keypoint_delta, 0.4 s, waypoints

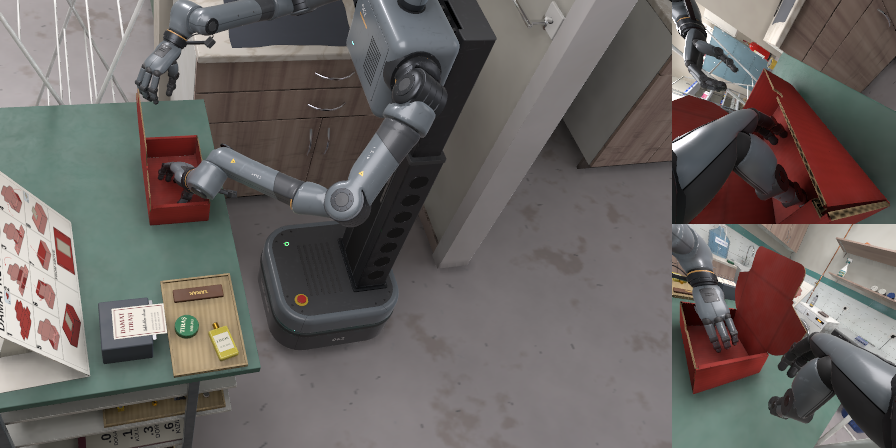R -186 1447 1428, 3 96 -29, -62 -21 -75, 40, tips 16 19 123, 26 75 124, 6 75 124, -15 75 121. L -115 1559 1190, -35 94 -6, 27 4 -96, 79, tips 17 1 124, 28 -94 125, 6 -95 125, -17 -94 121. Base. Camera 1580, 16 79 59, 98 -20 0

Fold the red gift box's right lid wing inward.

R478509522517489466509492486t500500500i500501500m500500500r500500500 L501515498498500514507501486t504495500i500503501m500500500r500500500 B500500500
